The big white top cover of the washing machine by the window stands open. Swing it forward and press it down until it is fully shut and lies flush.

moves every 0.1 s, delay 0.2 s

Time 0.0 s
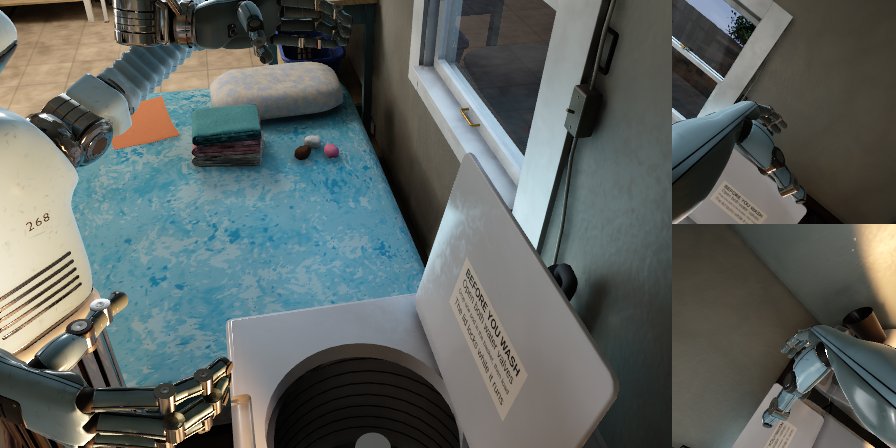C540 R462611342558510581581506441108t516523626i525655627m507655627r489656622l472656603e368671330 L490590458560520423421507440108t516477626i525345627m507345627r489344622l472344603e437614537

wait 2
Le503502499
hold
Le506505497
hold
Le507505497
Le508506496
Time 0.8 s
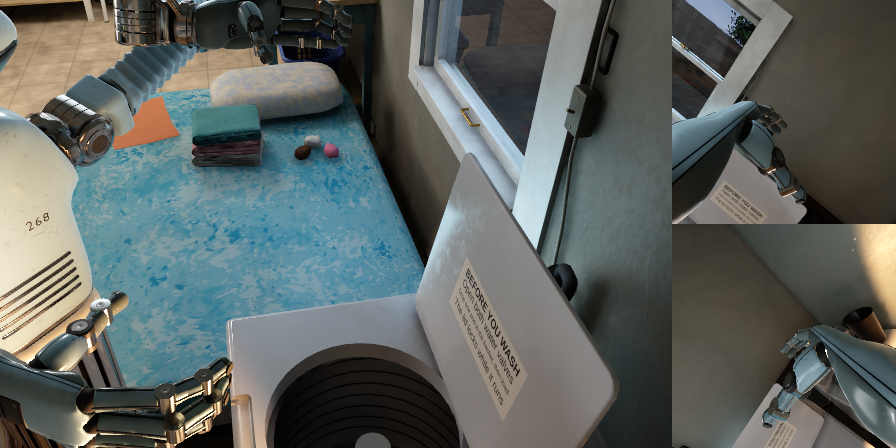C540 R462611342558510581581506441108t516523626i525655627m507655627r489656622l472656603e368671330 L490590458561520423421507440108t516477626i525345627m507345627r489344622l472344603e438615537

R499500500 Le508506496
Le508506496
Le510507494
Le511509494
L504501500501500500500t500493501i500511500m500511500r500511500l500506503
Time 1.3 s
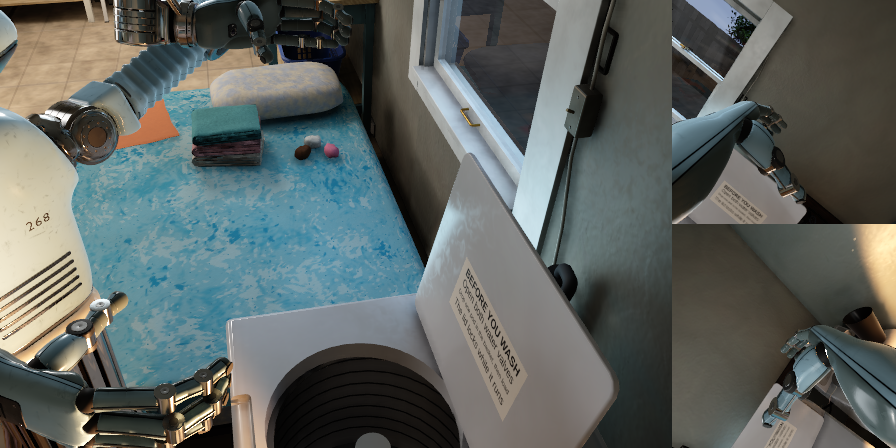C540 R462611342558510581580506441108t516523626i525655627m507655627r489656622l472656603e368671330 L490590458561520423421507440108t516477626i525345627m507345627r489344622l472344603e444619534

L514506499504500501500t500491502i500512500m500512500r500512500l500509503
L524511499508501501500t500489500i500512500m500512500r500512500l500511502
L532514499510501501500t500490500i500510500m500510500r500510500l500510500
L539518498512500502500t500489500i500505500m500505500r500505500l500504499
L543521498514500502500i500505500m500505500r500505500l500503499
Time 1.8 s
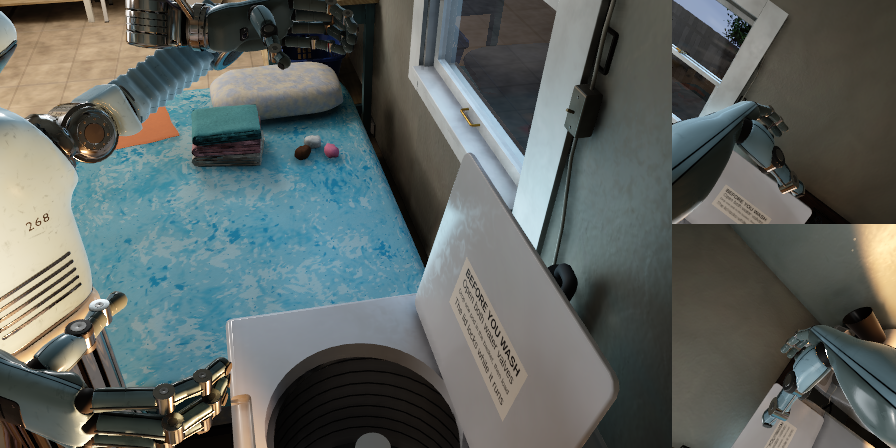C540 R462611342558510581580506441108t516523626i525655627m507655627r489656622l472656603e368671330 L498594457559527424420511441093t516467628i525358627m506358627r489357622l472356607e446624533

L544523498515501502500t500501500m500501500r500502500
L543524498515501502500t500503498m500502500
L543525497515501502500t500502499e497483498
L542527498515500502500e504489494
L541528499515500502500e514506489
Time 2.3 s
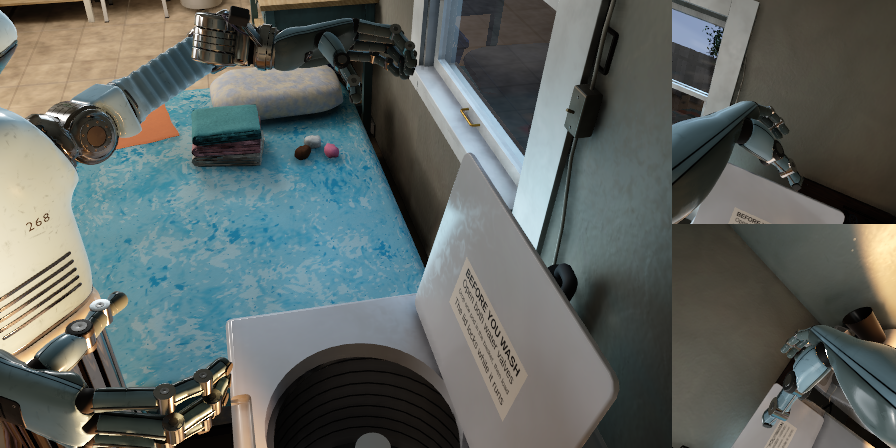C540 R462611342558510581580506441108t516523626i525655627m507655627r489656622l472656603e368671330 L522607457556549434418523447083t516464628i525364627m506363627r489363622l472360606e445621533

L541529497516501502500t500496500
L541531496516501502500t500496500
L539532496516501502500t500499500
L537534496516501502500t500494501i500505501m500503500
L536535496516501502500t500499500i500499500m500501500
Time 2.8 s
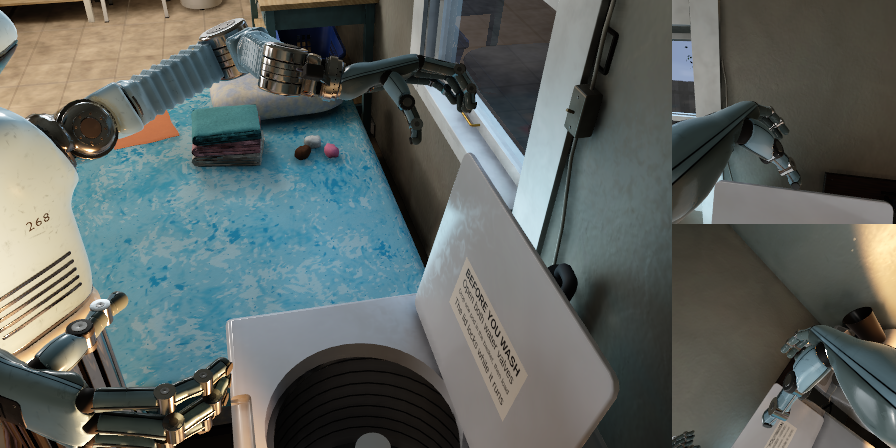C540 R462611342558510581580506441108t516523626i525655627m507655627r489656622l472656603e368671330 L542623456553568449416532456079t516460627i525364627m506364627r489363622l472360606e453627528

L535536496517500502500i500499500m500499500
L534537497517500502500m500498500
L533539496516501502500m500499500
L531540496516501502500
L529541497517501502500
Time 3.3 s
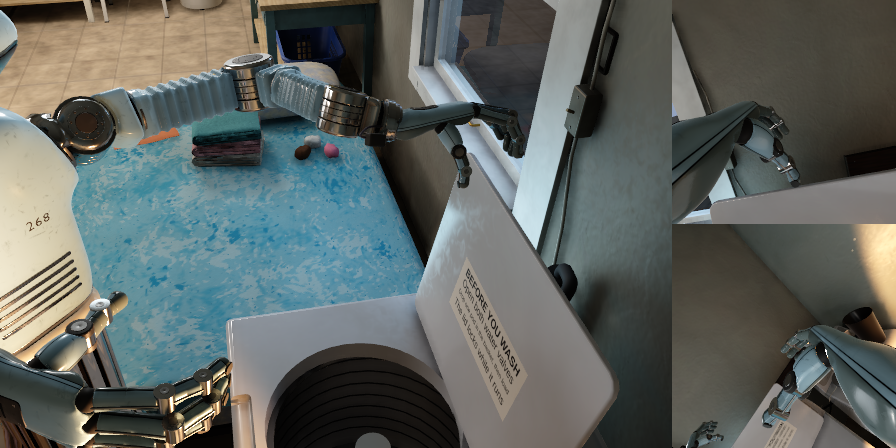C540 R462611342558510580580506441108t516523626i525655627m507655627r489656622l472656603e368671330 L562643456547584472413539469077t516458627i525364628m506364627r489363622l472360606e462638516

L528543496517501502500e511505475
L524543496515500501500e510492477
L518540497512500500500e509487479
L511537499509500501500e508489480
L506532500e504489486
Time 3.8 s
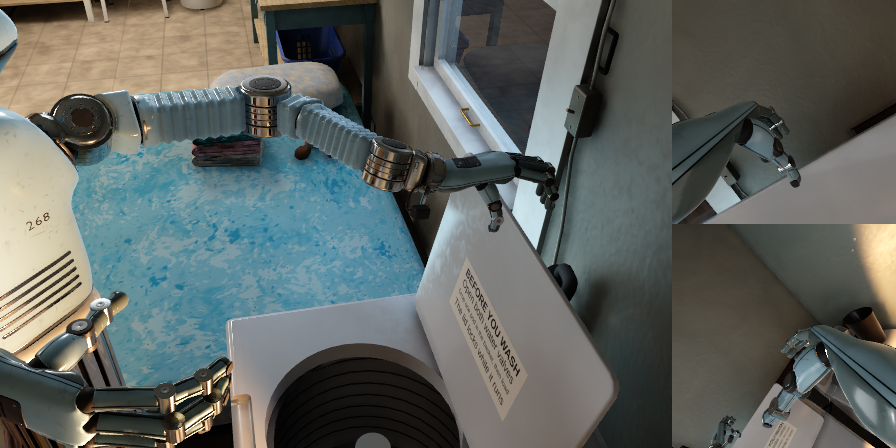C540 R462611342558510581580506441108t516523626i525655627m507655627r489656622l472656603e368672330 L579669455542591501411542485077t516458627i525364628m506364627r489363622l472360606e470640501

L502528501e504490488
L499526501500500500500e503492490
L499518500e503491491
L499514501e503494492
L499508501e502497495
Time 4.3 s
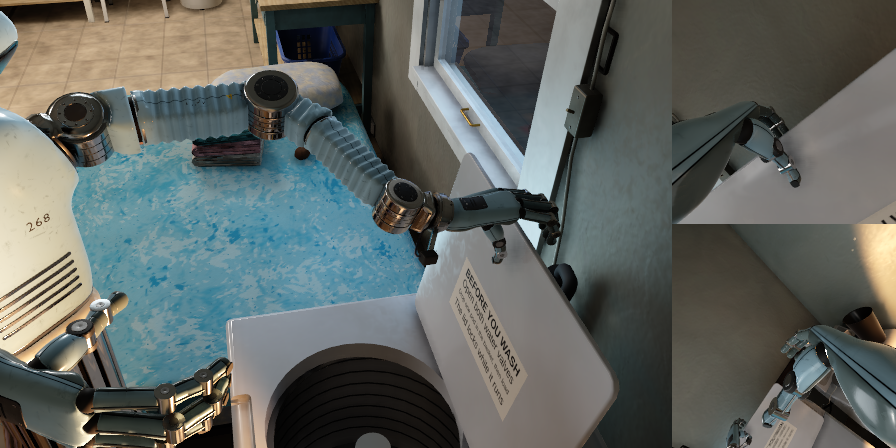C540 R462611342558510581581506441108t516523626i525655627m507655627r489656622l472656603e368671330 L581686455542591506410542488077t516458627i525364628m506364627r489363622l472360606e473635494

L500503500e501498497
hold
hold
L492498499500499499500t500495500i500504500m500505500r500505500l500505500
L484496497t500488500i500512500m500512500r500512500l500513500e499487503
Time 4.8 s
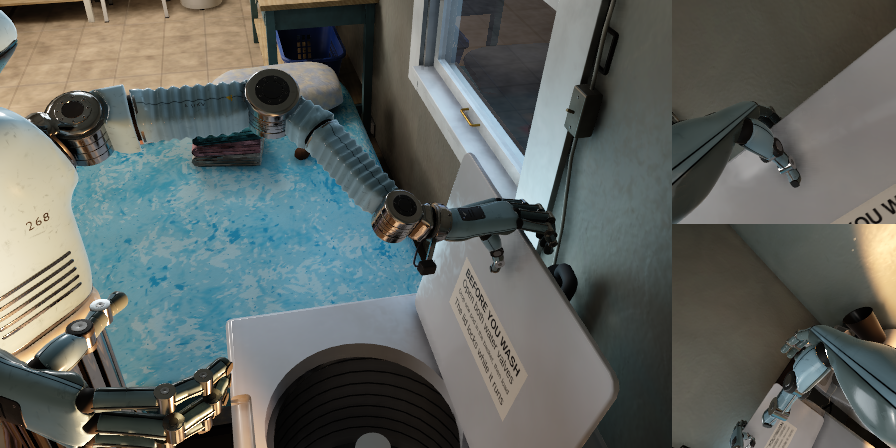C540 R462611342558510581581506441108t516523626i525655627m507655627r489656622l472656603e368671330 L581689455542591506410542488077t516458627i525364628m506364627r489363622l472360606e473635492

L476495496500498499500t500488500m500512500r500512500e498479503
L470494495501497498500t500495500i500503500m500502500r500506500l500505500e497479504
L461495493501496498500t500488500i499508500m500504500r500502500l500502501e498482502
L454496493501495498500t500483499i499512499m500507499r500501500l500502501e498484501
L449499491501495498500t500486499i499511499m500507499l500502501e499488498
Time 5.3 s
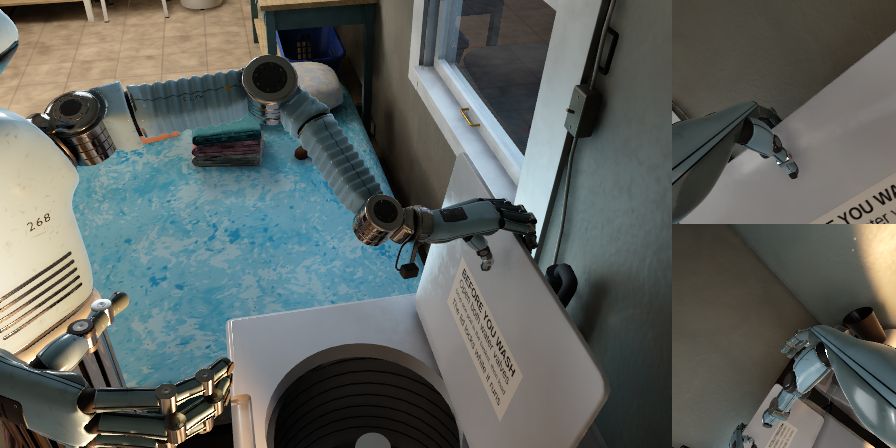C540 R462611342558510581581506441108t516523626i525655627m507655627r489656622l472656603e368671330 L570687453544589508412545485056t516446628i525374628m506374627r489375622l473371606e472626494

L446502491501495497500t500507500i501496500m500499500l500503500e500493496
L445506490501494497500i501491501
L446509490501494498500
L447513490501494498500i500498500l499500500e506508477
L447517490501494498500e506505464
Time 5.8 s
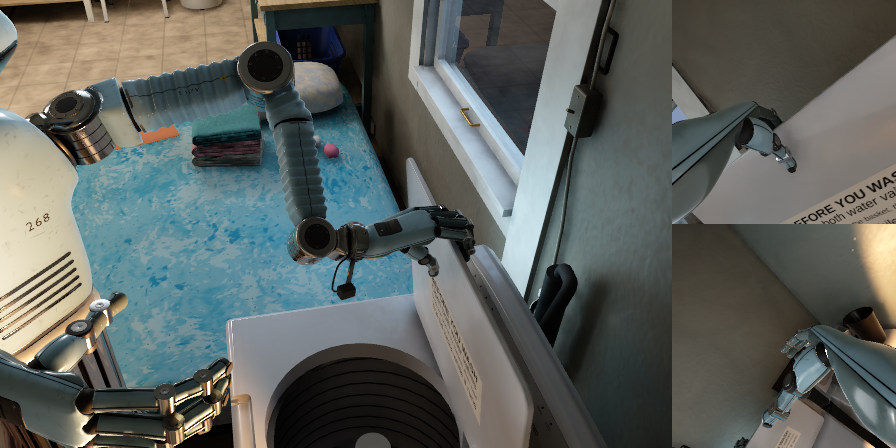C540 R462611342558510581581506441108t516523626i525655627m507655627r489656622l472656603e368671330 L545687448549587512416550478046t516441628i525379628m506378627r489376622l473373606e472623493

L448520490502495497500l500499500e506504456
L450522490502495497500e503509446
L453525490501494498500e497503429
L454529490502494498500e488502416
L456529491502495498500e481512422
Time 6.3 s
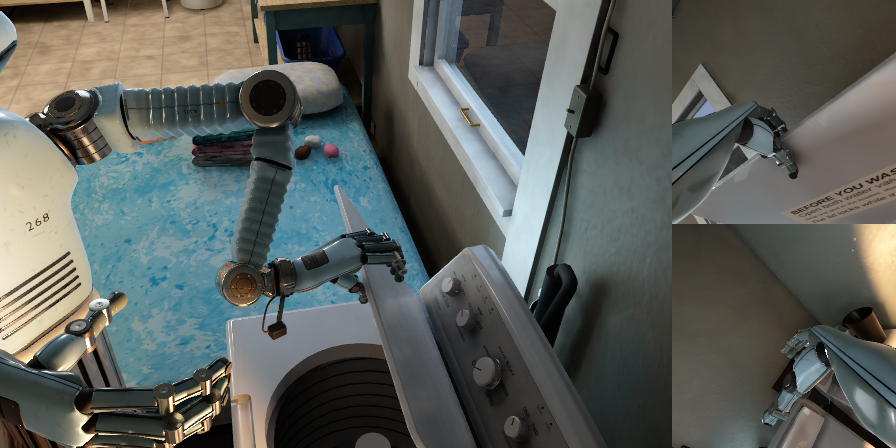C540 R462611342558510581581506441108t516523626i525655627m507655627r489656622l472656603e368671330 L516696443552583518422555471054t516447628i525376628m506376627r489376622l473373606e475627473

L458531491502497498500t501498500e477522434
L460535492501497499500e475532447
L461538493501497499500t501497500e473537456
L464540494e470538462
L466542493501498499500e471542473
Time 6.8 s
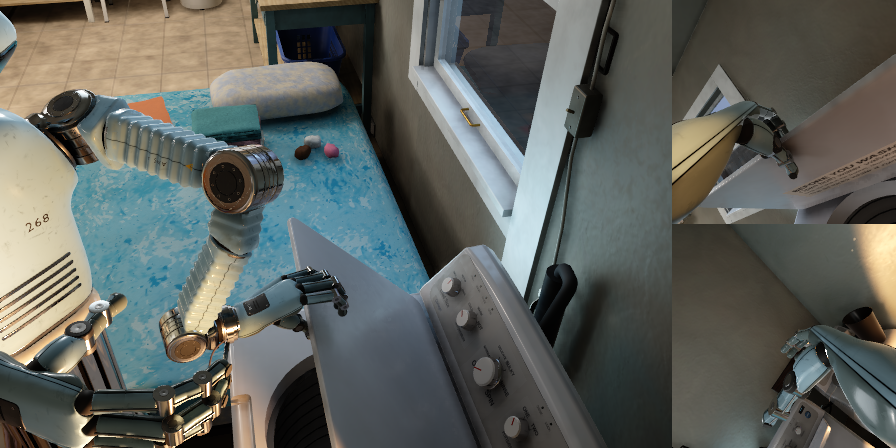C540 R462611342558510581581506441108t516523626i525655627m507655627r489656622l472656603e368671330 L493714438555580523426560468054t516447628i525376628m506376627r489376622l473373606e466637436

L468544494501498499500t500497500e473546484
L471546494500498500500t500497500e473546491
L475547495500498500500
L477548496500498499500t501496500
L480548496500499499500
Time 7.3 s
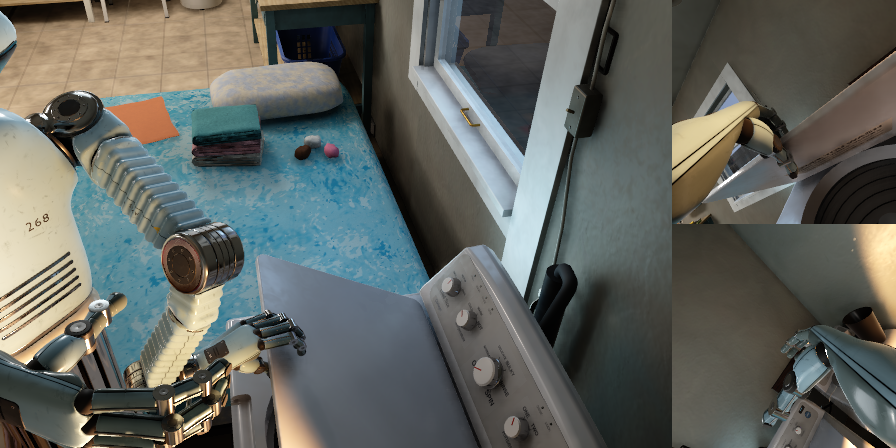C540 R462611342558510581581506441108t516523626i525655627m507655627r489656622l472656603e368671330 L473740434557578527430563466053t516446628i525376628m506376627r489376622l473373606e447668422

L483547496500499500500e470546515
L486544496t501496499e473544522
L489540498e472539524
L492534499e472532521
L494528499e474524516
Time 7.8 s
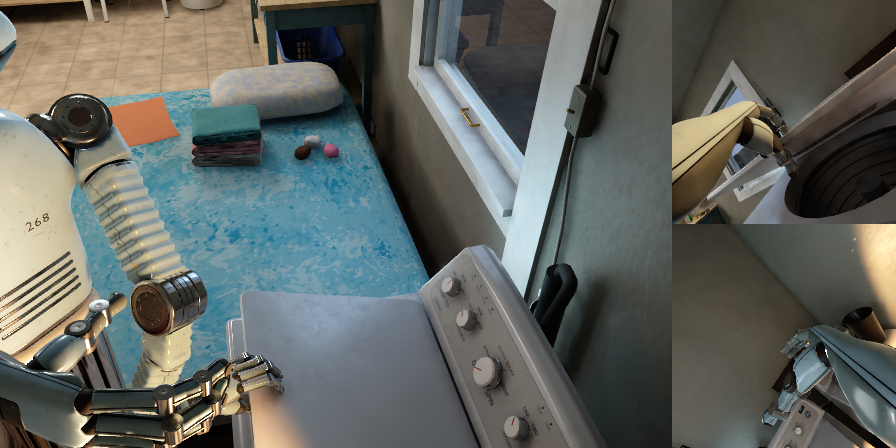C540 R462611342558510581581506441108t516523626i525655627m507655627r489656622l472656603e368671330 L464764433558576530433565466052t516445628i525376628m506376627r489376622l473373606e432690428

L498520500497501504500t500499500e489512510
L501513501496501506500t500500499e506501505
L503508501495501508500m500503501e520493502
L503505501495500510500t500499500e528489501
L504505501495500511500i500502500e529487500
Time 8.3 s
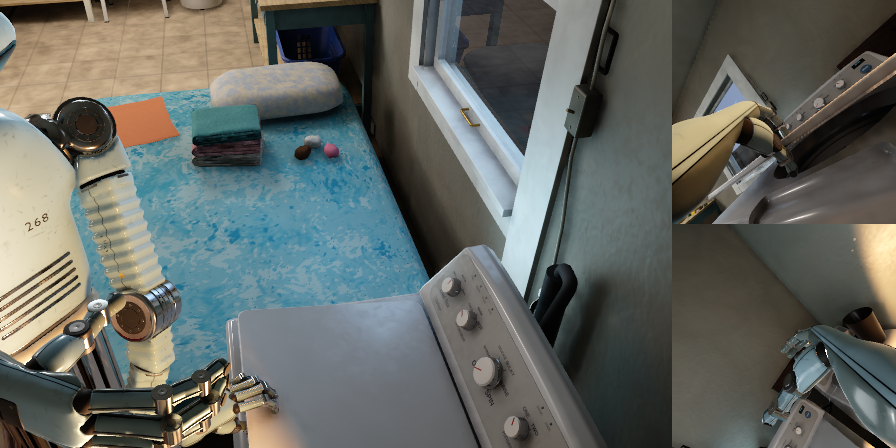C540 R462611342558510581581506441108t516523626i525655627m507655627r489656622l472656603e368671330 L461778432555579528430562465053t517445628i525376627m506374626r489376622l473373606e421701436

L504505502494500511500t500498500i500501500m500502501r500503500l500503500
L504506502494499510500t500495500i500502500
L504506502495499509500t501491500i500505500m500503501
L503503502497500507500t501494500i500502500m500501500
L500502501498500504500
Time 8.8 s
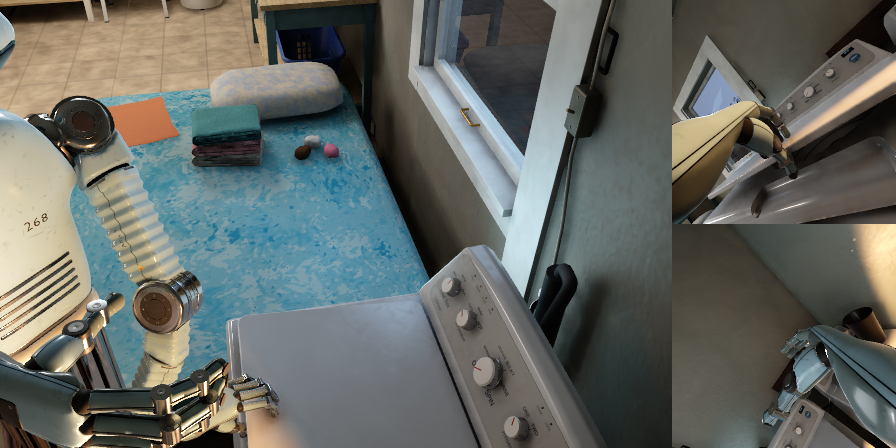C540 R462611342558510581581506441108t516523626i525655627m507655627r489656622l472656603e368671330 L460780432542588521421547461055t515446628i525376627m507375627r489378622l473375606e433695436

L497502500499499502500t501501500i500499500m500501500r500497500l500497500
L497501500
hold
Lt500503500
L500500500500500500500t500503500
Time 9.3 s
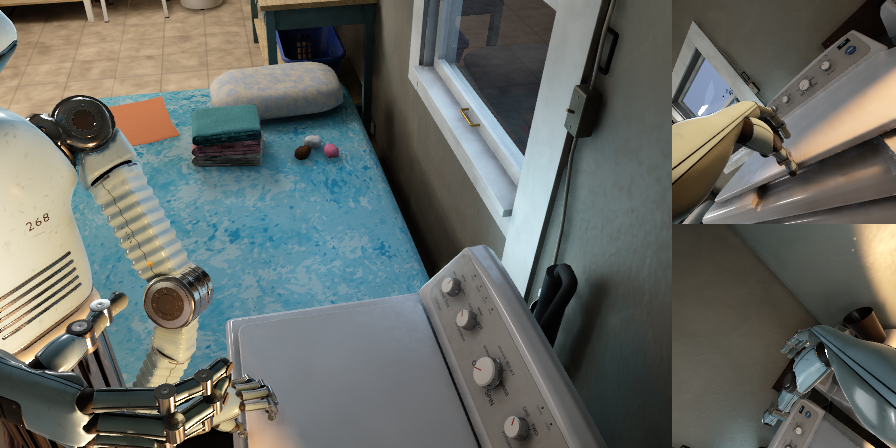C540 R462611342558510581581506441108t516523626i525655627m507655627r489656622l472656603e368671330 L459781432538591519419542459051t516444628i525377627m507376627r489376622l473373606e434694436

Lt500503500
Lt500503500
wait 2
L486509498499500501500
L474517496499500502500
L480518498t500501500e477517506
L492513499t500499500e485512509
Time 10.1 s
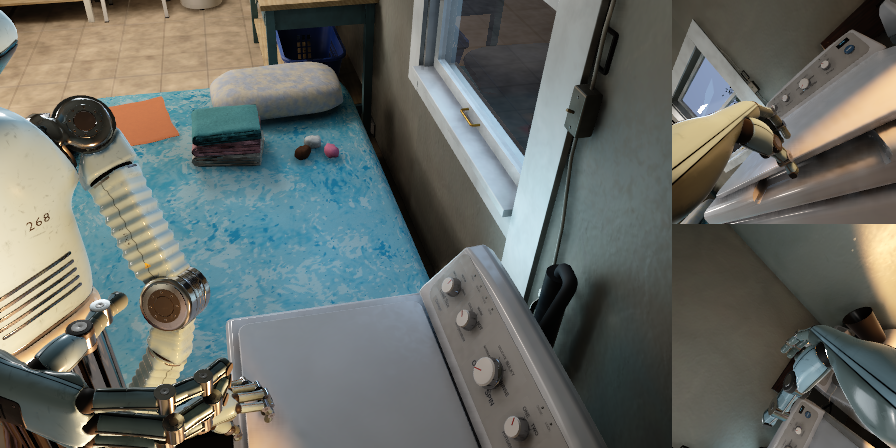C540 R462611342558510581580506441108t516523626i525655627m507655627r489656622l472656603e368671330 L455783431537591519419541459054t516447628i525377627m507376627r489376622l473373606e433695436

L498508501m500501500
hold
Lt500499500i500502501m500504501
Li500503501
L500504501t500507500i500495501m500497501r500493500l500494500
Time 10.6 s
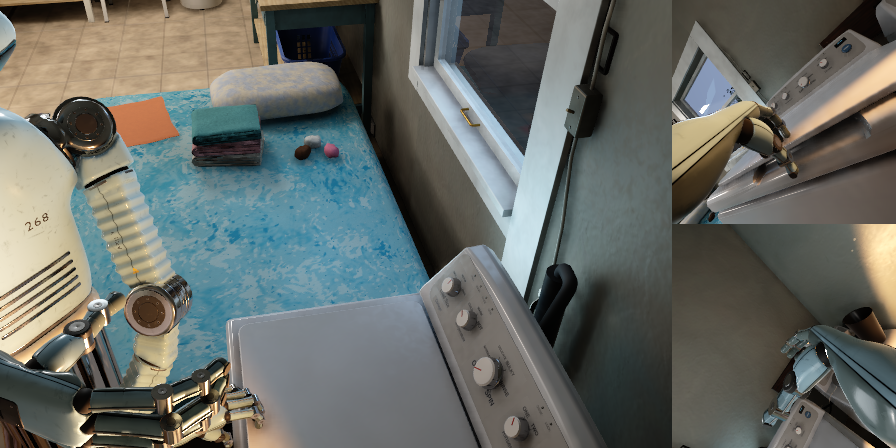C540 R462611342558510581581506441108t516523626i525655627m507655627r489656622l472656603e368671330 L452786431538590519419543459055t516446628i525375627m507374626r489376622l473373606e425700438

L502497502t500519499i500481501m499486501r500484499l500481500
L505486502499500502500t500523500i499465499m499472503r500470500l499475499
L510469502500500500500t500524499i500474499m499472499r500476500l499479496
L512458502501500499500t501511500i500488499m500484498l500492497
L513454501501500498500t500510498i500501500r500496499l500498499e534465488
L512454501501499498500t500505499m501500500l500499499e526460479
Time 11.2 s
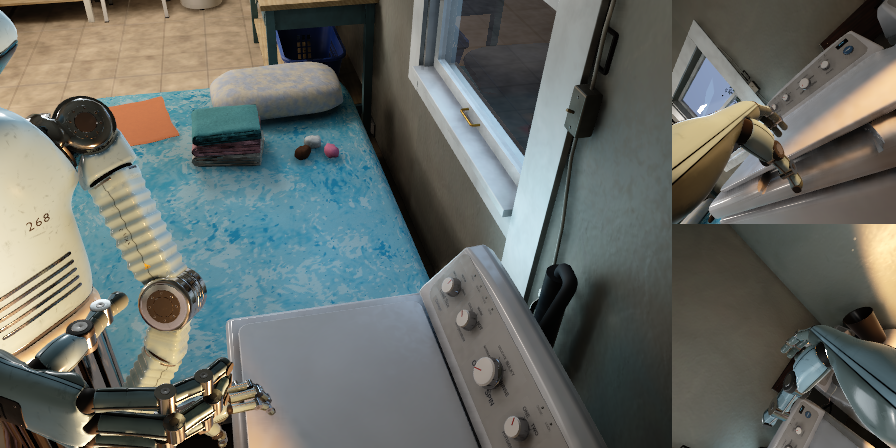C540 R462611342558510581581506441108t516523626i525655627m507655627r489656622l472656603e368671330 L454777431538591519419542459108t516471628i525343627m506346628r489346623l472345603e438692437

L510462502502499498500r500499500e518465480
L508473502m500501500e511475486
L504485501
hold
L500499501
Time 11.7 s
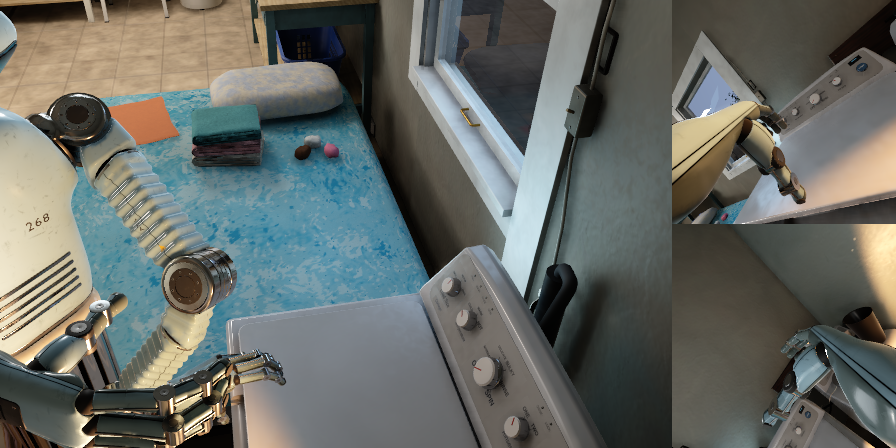C540 R462611342558510581580506441108t516523626i525655627m507655627r489656622l472656603e368671330 L459759432540590520420544460108t516477627i525345627m507344627r489344622l472344603e447678430

hold
hold
hold
hold
hold
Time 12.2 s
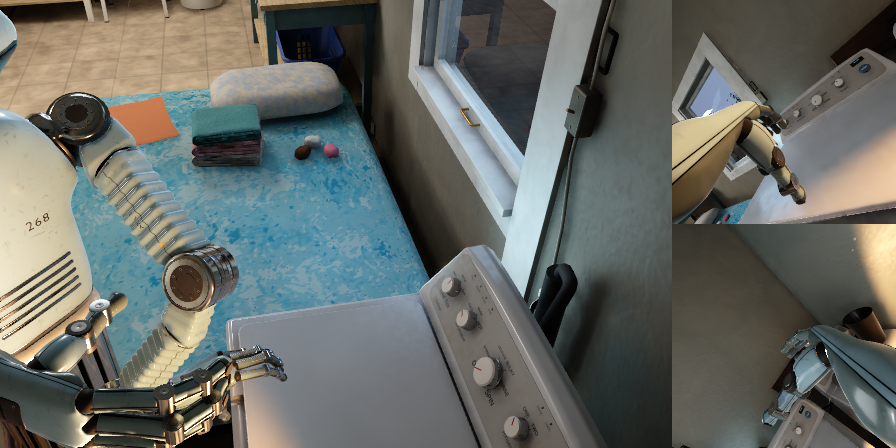C540 R462611342558510581581506441108t516523626i525655627m507655627r489656622l472656603e368671330 L460757432540589520420545460108t516478626i525345627m506345627r489344622l472344603e447677430

hold
hold
hold
hold
hold
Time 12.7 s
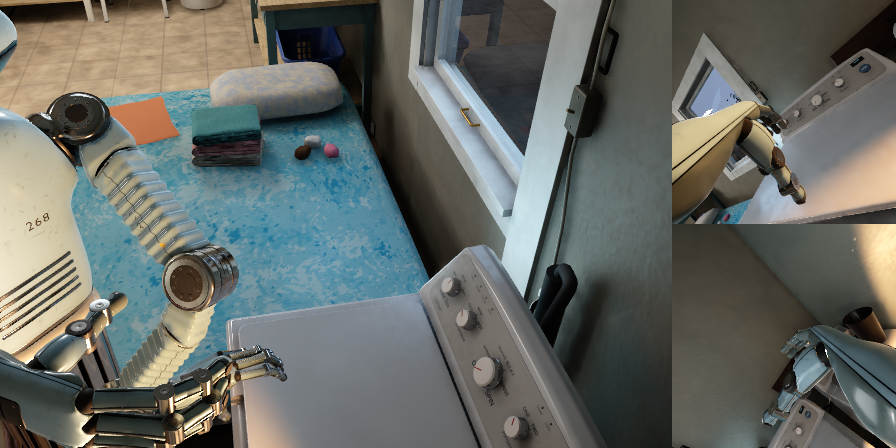C540 R462611342558510581581506441108t516523626i525655627m507655627r489656622l472656603e368671330 L460757432540589521420545460108t516478626i525345627m506345627r489344622l472344603e447677430

done
